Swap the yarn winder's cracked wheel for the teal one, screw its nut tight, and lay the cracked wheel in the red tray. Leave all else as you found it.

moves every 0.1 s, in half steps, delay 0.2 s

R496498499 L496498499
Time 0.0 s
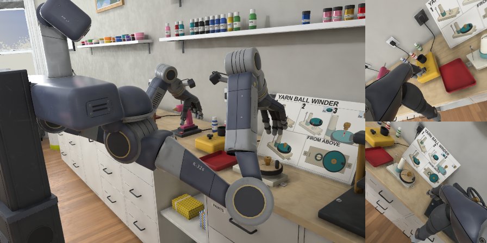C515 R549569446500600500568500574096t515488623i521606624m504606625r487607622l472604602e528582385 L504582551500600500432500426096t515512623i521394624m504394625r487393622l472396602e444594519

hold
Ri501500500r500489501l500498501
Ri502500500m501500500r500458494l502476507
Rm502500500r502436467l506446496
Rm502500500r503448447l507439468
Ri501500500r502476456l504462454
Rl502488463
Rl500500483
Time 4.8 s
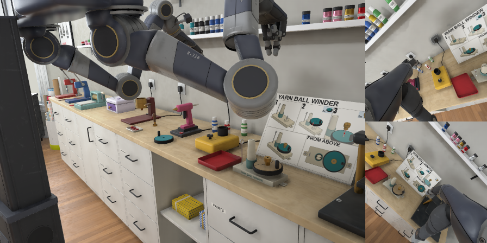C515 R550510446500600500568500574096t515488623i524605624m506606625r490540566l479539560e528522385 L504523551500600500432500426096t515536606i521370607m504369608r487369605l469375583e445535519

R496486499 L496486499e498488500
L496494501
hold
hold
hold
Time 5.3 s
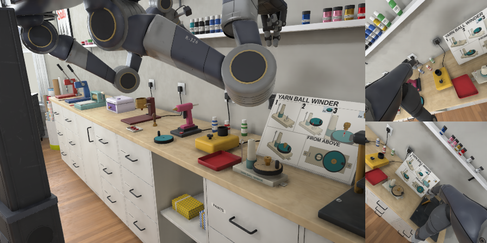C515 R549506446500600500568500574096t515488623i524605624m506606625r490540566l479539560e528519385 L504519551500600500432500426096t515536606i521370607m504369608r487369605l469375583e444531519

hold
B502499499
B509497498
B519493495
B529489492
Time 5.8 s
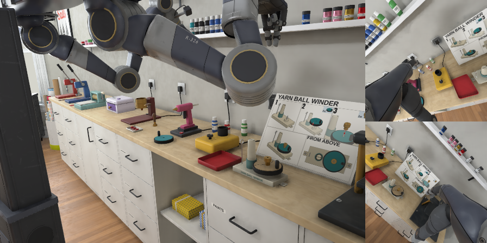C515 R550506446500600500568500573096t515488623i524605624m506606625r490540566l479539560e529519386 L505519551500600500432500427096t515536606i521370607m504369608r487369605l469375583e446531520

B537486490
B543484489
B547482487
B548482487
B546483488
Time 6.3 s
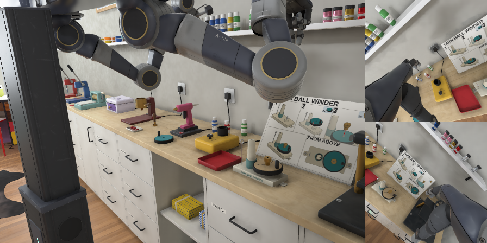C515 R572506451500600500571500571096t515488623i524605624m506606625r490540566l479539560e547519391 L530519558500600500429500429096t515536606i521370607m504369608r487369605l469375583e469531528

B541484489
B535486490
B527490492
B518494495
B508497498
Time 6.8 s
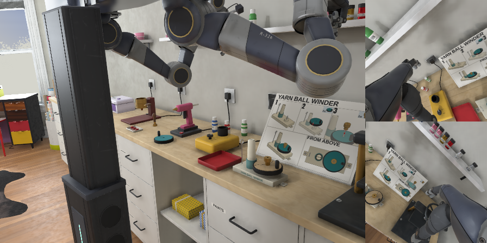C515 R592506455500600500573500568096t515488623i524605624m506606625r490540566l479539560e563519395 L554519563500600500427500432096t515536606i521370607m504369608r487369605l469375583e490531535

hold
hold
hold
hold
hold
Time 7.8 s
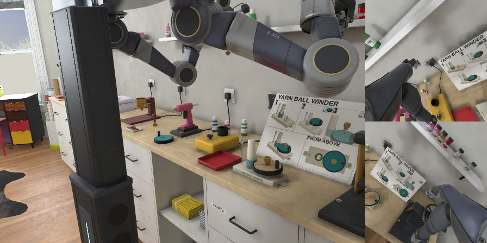C515 R594506455500600500574500567096t515488623i524605624m506606625r490540566l479539560e567519396 L558519563500600500426500433096t515536606i521370607m504369608r487369605l469375583e496531537

R491524517500512500500t500511501i500485501m500488500e488498479 L483530493500504500500t500495505i500505505m500505505r500505504l501504505
R486546530500520500500t500512501i500486501m500488500e481496472 L472554489500508500500m500505504r500505504
R480564541500528500500t500512500i500489500m500488500e482490468 L461574482500512500500t500496503i500506504m500505504r500505504l501504504
R475574548500532498500t500511500i500489500m500488500e489480473 L453588477500514500500t500497502i500506504m500506504r500505504l501503503
R474578550500534498500t500513500i500489500m500488500e501474486 L451592477500514500500t500497502l501502503
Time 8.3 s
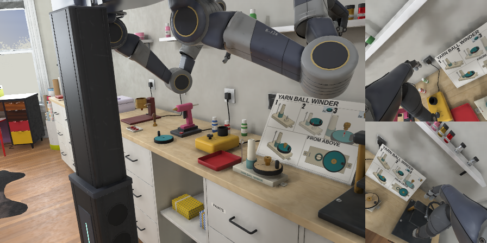C515 R592516461499600500583501556077t515500624i524590626m506594625r490540566l479539560e564518390 L552531560500600500422500437096t515531611i521376612m504375613r487375609l470379588e488542534

R474580552500536500500t500514500i500489500m500488500e518490514 L451592477500514500500m500502502
R476582552502536500500t500512500i500495500m500488500e526514544 L453594477498514500500t500497502r500501501l501502502
R476582552502536500500t500503500i500495500m500495500e529526562 L453594477498514500500i500501501m500501501
R476580552500536500500t500502500m500495500 L453594477500514500500t500485507i500509504m500506502
R476580552500536498500t500499500i500499500m500499500 L453592477500514500500t500498501i500501500m500501500
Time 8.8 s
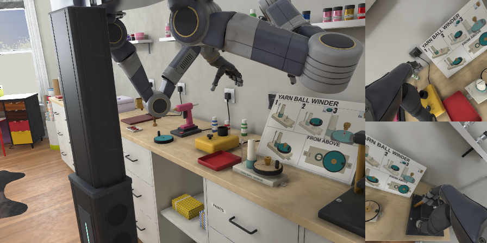C515 R586539475499600500597501525044t515517624i524577626m506576625r490540566l479539560e568518396 L540557554500600500414500448096t515527614i521380615m504379617r487379612l472384593e465560525

R474582552500534498500t501514498i499493499m500492498r500500498l500500499 L451592477500514500500t500502499i500498499m500498499
R474580550500534500500t500503500i500499500m500499500r500500499l501500500e509540583 L453590477500514500500
R476580550500536500500t501513498i500493499m500494499r500500499l500500499e503540584 L457582478500514500500
R476582550500536500500t499495501i501503500m500503501r500500501l500500501e492542584 L468560484500510500500
R476582550500536500500 L479538490500506500500
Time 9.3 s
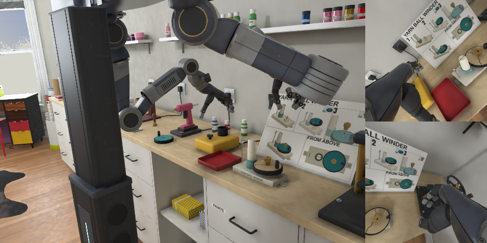C515 R580562490499600500600501491033t516524624i523572625m506572625r490540565l479539559e572529419 L528582547500600500408500461096t515526615i521380615m504379616r487379613l472384593e440567513

R478582553500536500500t499493501 L489518496
R476580550500534500500
R477576545500534498500e471532568
R480574539500534498500e470526562
R486564530502534500500e470522551
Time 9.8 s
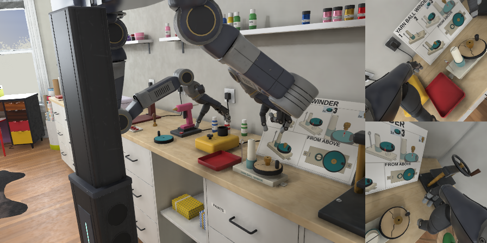C515 R574585504500600500591500458039t515520624i524574625m506574625r490540566l478539560e565541440 L525587546500600500407500463096t515526615i521380615m504379616r487379613l472384593e435567510

R488554518502530500500e474518540
R492538509500522500500
R495522503500514500500
R498508502
hold
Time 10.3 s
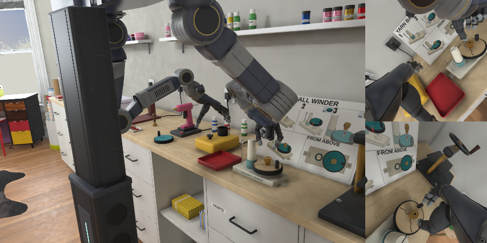C515 R572598509500600500578500437039t515520624i524574625m506574625r490540566l478539560e559545449 L525587546500600500407500463096t515526615i521380615m504379616r487379613l472384593e435567510

hold
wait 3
R498496498
hold
hold
hold
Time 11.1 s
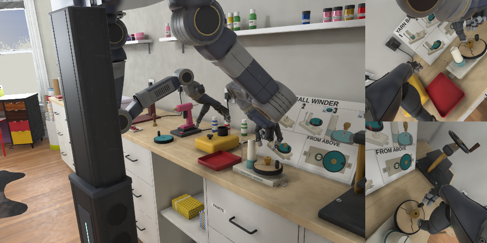C515 R572598509500600500578500437039t515520624i524574625m506574625r490540566l478539560e559545449 L525587546500600500407500463096t515526615i521380615m504379616r487379613l472384593e435567510

R498508500500506500500t500504500i500499500m500498500
R498520500500514500500t501513497i499495499m500494498r500500498l501500498
R498532500500522500500t500506499i499498500m500498499r500500499l501500499
R498540500500528500500t500497500i500499500m500501500r501500500
R498540500500530498500r500500501l500500501
R496536499500530498500t500495501
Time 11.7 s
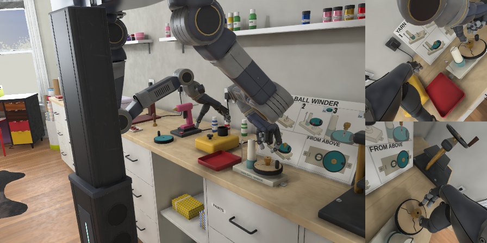C515 R572603509499600500571500430027t515528623i523571625m506570624r490540565l479539559e556546452 L525587546500600500407500463096t515526615i521380615m504379616r487379613l472384593e435567510

R496526497500524500500
R498516498500522500500
R500506498502540500500e497490526
R500500500502560500500
R498498500500570500500
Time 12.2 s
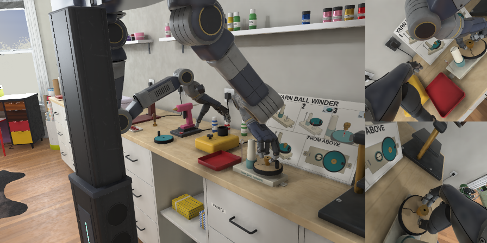C515 R571612509500600500547500412036t515521624i524572625m506572625r490540566l479539560e552547459 L525587546500600500407500463096t515526615i521380615m504379616r487379613l472384593e435567510

R498500498500568500500
R498498498500554500500
R498498498500540500500
R498496498500536500500
R498496500500534500500e489498516
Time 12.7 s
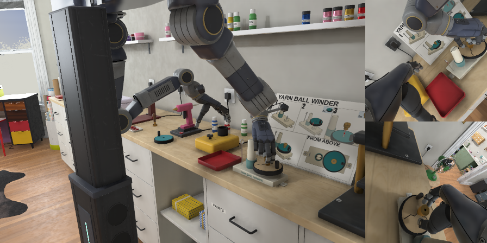C515 R572612509500600500491500400036t515521624i524572625m506572625r490540566l479539560e550544467 L525587546500600500407500463096t515526615i521380615m504379616r487379613l472384593e435567510

R498498498500522500500
hold
Re493502505
hold
hold
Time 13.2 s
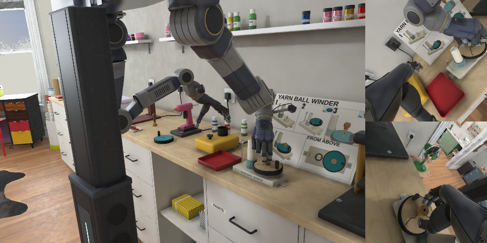C515 R572612509500600500470500404036t515521624i524572625m506572625r490540566l479539560e548544469 L525587546500600500407500463096t515526615i521380615m504379616r487379613l472384593e435567510

Rt500503500i500499500m500498500
Rt500505500i500490500m500490500
Rt500505500
Rt500504500i500496500m500496500
Rt500504500m500497500
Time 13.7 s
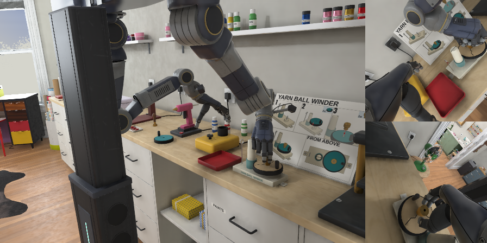C515 R572612509500600500471500404025t515526624i524565625m506565625r490540566l479539560e548545469 L525587546500600500407500463096t515526615i521380615m504379616r487379613l472384593e435567510

R498500500t500502499i499498499m500498499
Rt501515496i498490498m500492497r500500498l500500498
Rt502523492i498486496m500489495r500500497l501500497
Rt502522493
R498498500500488500500i498487496m499489496r500500497l501501497
R498498500500474500500r500500497
R498498500500462500500t501523492i498486496m499488496l501500498
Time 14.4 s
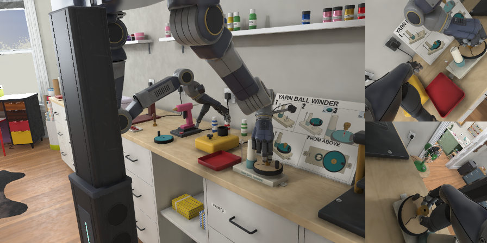C515 R572612509500600500472500404020t515529624i524564625m506563625r490540563l479539557e548545469 L525587546500600500407500463096t515526615i521380615m504379616r487379613l472384593e435567510

R500498498500452500500t501526491i498484495m500488495r500500497l500500498
R500498498502440498500t501529489i498482494m500487494l500500498
R500498500502430498500t501530488i497481493r500501497l500500498
R504498501500416498500t500528489l500501498e509516455
R506498501500402498500t496525490i498483494m501492496r500501498
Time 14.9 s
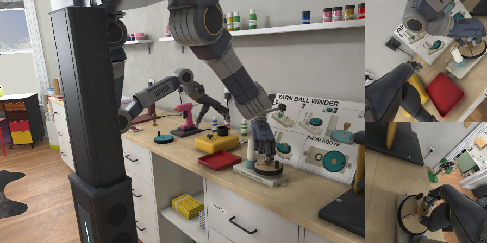C515 R571612509500600500517500401017t518530624i524565626m505559624r490540559l479540553e547550462 L525587546500600500407500463096t515526615i521380615m504379616r487379613l472384593e435567510

R506498501500396500500t495523491i499483494m501494496r500501498
R506498503502394500500t495521492i499485495m501494497l500501499e514514415
R503498505502392500500t499519493i498485495r499501499
R499498504502392498500t503519493m500490496r499502499e520496402
R499498504502394498500t505521493
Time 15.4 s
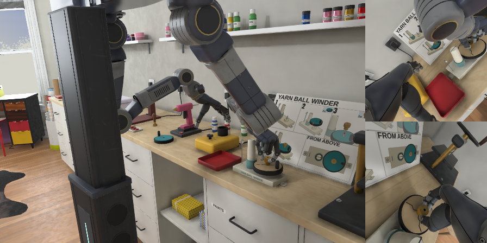C515 R572612509499600500590501456017t512530623i524563625m506562625r490541556l478541551e550554441 L525587546500600500407500463096t515526615i521380615m504379616r487379613l472384593e435567510

R499498506500394500500t506522492e544460409
R497498506500394500500t507525491i498486495m500489495e558438419
R495498503502394500500
R493498503502392502500e576398455
R491500504502392502500m500490496e590370497
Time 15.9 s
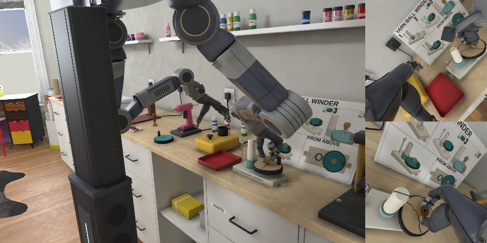C515 R572612509500600499585500552017t512529623i524562625m506561624r490543556l478542551e562541417 L525587546500600500407500463096t515526615i521380615m504379616r487379613l472384593e435567510

R489500502502400502500 L496498501
R489500502500408502500
R491498502500426502500t507524492
R493496503502454502500
R493496503502474500500e502462553
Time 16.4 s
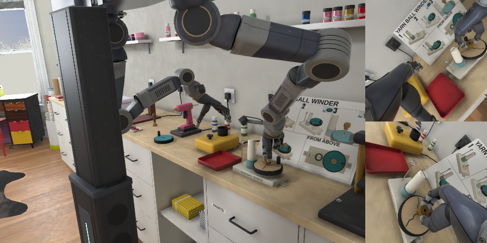C515 R572612509501600499507501600017t512529623i525562625m506561624r490543556l478542551e582503432 L526587546500600500407500463096t515526615i521380615m504379616r487379613l472384593e435567510

R492496500502478500500t506523492i497487496m499492497e499486526
R492498500500478502500t506522493i497488496m499493497e498492520
R492498500500480502500t505520493m499494497 Le504504503
R492498500500480502500t505519494m500494497
R492498500500480502500t504519494e499500518
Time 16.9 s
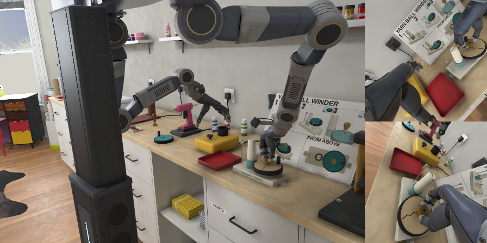C515 R573612509501600500480500598018t515529624i524563626m505560625r490543556l478542551e583497440 L525587546500600500407500463096t515526615i521380615m504379616r487379613l472384593e435567510

R492498500500478500500t504521493i498486495m500493497e498502510
R492498500500478500500t504523492i498485495e498502510
R491498502500460500500e497508518
R491496502500426500500e494524523
R491498502500402502500t503523492e488548530
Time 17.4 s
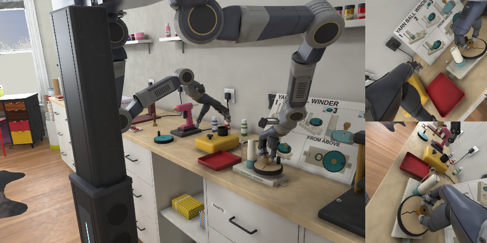C515 R573612509500600500459500591018t515529624i524563626m505560624r490543556l478542551e582497444 L525587546500600500407500463096t515526615i521380615m504379616r487379613l472384593e435567510

R492498500498396502500e482566539
R494498501498396500500t503522493i498486495e474572552
R494498499498396500500e463564564
R496498497498396498500t503521493m501495497
R496500497498396498500
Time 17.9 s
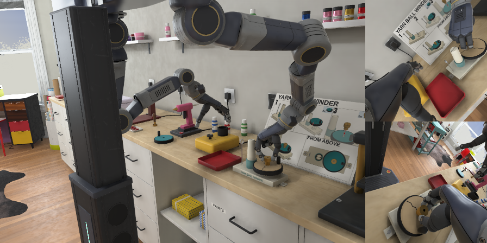C515 R572612510500600501402500521017t515529624i524563626m505560624r490543556l478542551e577513455 L525587546500600500407500463096t515526615i521380615m504379616r487379613l472384593e435567510

R498498498498418500500t502517495i498488496m501496498
R498498498498462500500t502514496i498489496m500497499
R501498496t502515496
Rm500496499
Rt502518495i498487496m500495498
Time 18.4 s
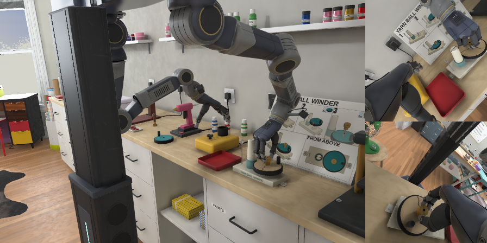C515 R572612510500600500410500456018t516529624i524564626m506561624r490543556l478542551e569515470 L525587546500600500407500463096t515526615i521380615m504379616r487379613l472384593e435567510

R500498498500502500500t501509498i499493498m500497499
R501498496500506500500t501500500i500499500m500500499
R499498496500516500500t500498500i500501500m500501500
R501498496500528498500t500497500i500503500m500503500
R500498498500550498500t501497500i500504500m500504500
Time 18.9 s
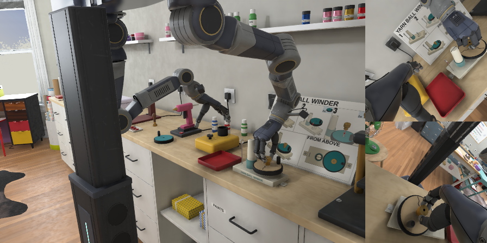C515 R572612510500600500409500459020t515528624i524564626m506562625r490543556l478542551e570515469 L525587546500600500407500463096t515526615i521380615m504379616r487379613l472384593e435567510

R498500498502580500500t501495500i500506500m500507500r500499502l500499501
R498500498502600500500t500496500i499504500m500508500r501497503l501497503
R498498498500606500500t500498500m500505501r500499505l501498505
R496496499502608500500r500499503
R496496499502608500500r500501505
